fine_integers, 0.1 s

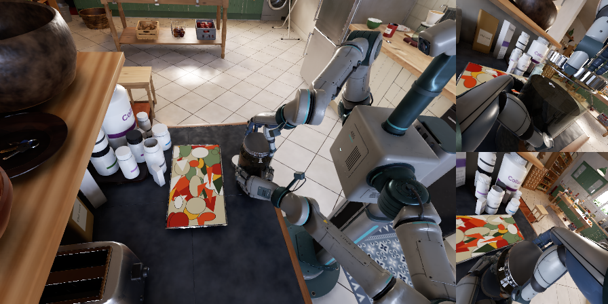R 468 58 236, 1 0 -100, 65 -76 1, 93, tips 15 -10 122, 21 99 120, 4 97 123, -13 91 119, -28 92 103. L 465 77 122, 9 -93 -36, -100 -9 -2, 93, tips 16 11 122, 21 -108 117, 4 -103 122, -12 -101 121, -28 -95 102. Camera 562 558 717, 0 -68 -73, -100 -6 6
46795,5814,23588,29488,10784,203,9293,1515,-1011,12150,2128,9902,12049,377,9663,12307,-1297,9088,11935,-2804,9178,10326,46492,7656,12165,15508,-14315,10776,9310,1646,1058,12220,2144,-10809,11721,406,-10331,12214,-1222,-10131,12079,-2836,-9527,10158

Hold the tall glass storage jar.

46949,5951,23388,28844,12444,68,9282,1515,-1611,11850,2128,10602,11749,377,10763,12207,-1297,10488,11935,-2804,9878,9926,46590,7673,11664,15568,-14240,10720,8616,1546,-2542,12220,2027,-9353,12144,422,-9279,12313,-1221,-9230,12279,-2844,-9527,10157
